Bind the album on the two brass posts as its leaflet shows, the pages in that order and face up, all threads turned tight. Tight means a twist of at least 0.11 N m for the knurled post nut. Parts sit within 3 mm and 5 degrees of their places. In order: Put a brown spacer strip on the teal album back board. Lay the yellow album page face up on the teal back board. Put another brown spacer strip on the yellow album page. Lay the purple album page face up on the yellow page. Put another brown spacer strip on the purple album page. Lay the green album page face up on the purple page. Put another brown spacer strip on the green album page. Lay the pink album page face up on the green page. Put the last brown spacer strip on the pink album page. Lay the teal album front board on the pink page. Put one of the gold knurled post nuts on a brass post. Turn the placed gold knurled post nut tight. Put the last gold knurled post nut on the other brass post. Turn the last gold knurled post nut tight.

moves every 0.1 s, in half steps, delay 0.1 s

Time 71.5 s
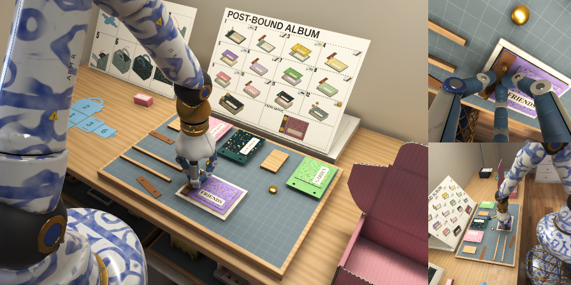C538 R487646403500600500583500444007t500486647i507507645m493507645e455517367

hold
R500500500
Rt500503498i501497499m499497499
Rt500489500i514505502m487505502
Rt500480500i528513502m473513502
Rt500475501i530516502m471516502
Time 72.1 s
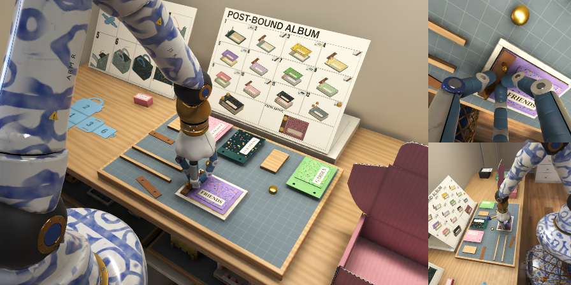C538 R487646403500600500583500444011t500484647i510507645m490507645e455517368

R503500499t500478499i523514500m477513500
Rt500487499i514509499m482511499
Ri506503499m487508499
Ri501500500m491506500
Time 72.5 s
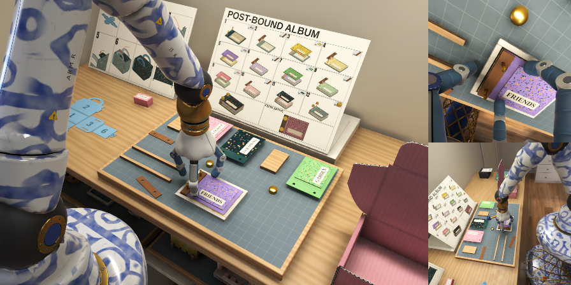C538 R487646403500600500583500444077t500455646i541524646m459523646e455517368

Rm500500501
R500498500m505497501
R501496498i499500500
hold
